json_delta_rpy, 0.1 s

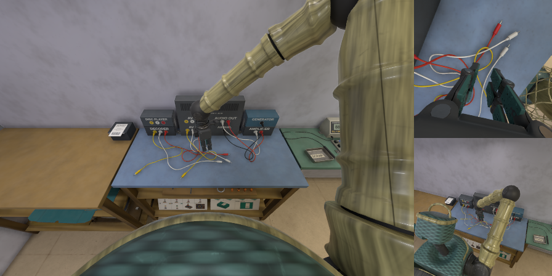R 621 3 115, 3 -10 -99, -97 -24 -1, 26. Base. Head 0 46. Camera 131 0 678, 70 0 -72, 0 -100 0

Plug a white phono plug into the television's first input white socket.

{"arm": {"position": {"x": -9.1, "y": -21.6, "z": -11.7}, "rotation": {"roll": 0.2, "pitch": 0.1, "yaw": -5.0}}}
